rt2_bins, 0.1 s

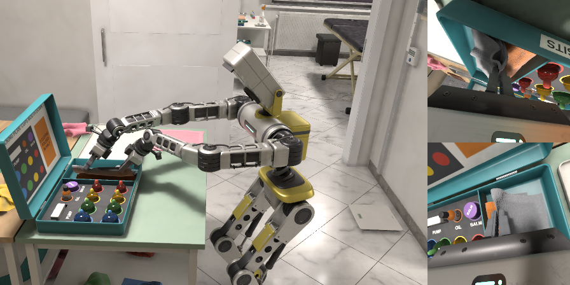R 751 -170 82, 60 -5 -80, -32 -93 -18, 4. L 610 -130 79, 54 -34 -77, 32 93 -18, 6. Base. Camera 799 1439 955, -31 -84 -43, -94 33 5

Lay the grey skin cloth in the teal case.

0 129 129 124 128 127 128 246 129 129 125 128 128 128 243 128 128 128
